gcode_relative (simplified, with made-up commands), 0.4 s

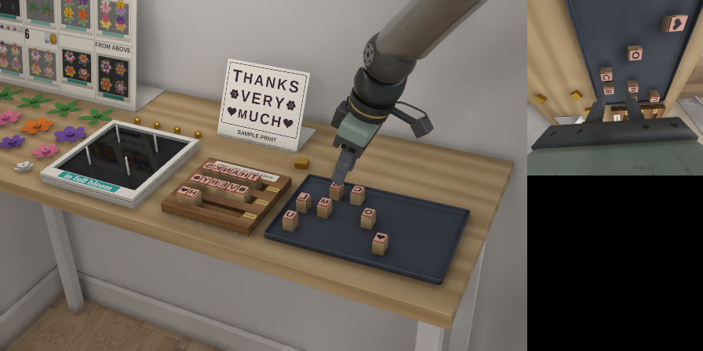R 554 -201 73, 30 0 -95, -2 100 0, 35. Base. Camera 204 720 705, 40 -74 -55, -89 -45 -4

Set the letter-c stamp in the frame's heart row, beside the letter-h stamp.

G91 G1 X-23.2 Y-12.3 Z-12.4
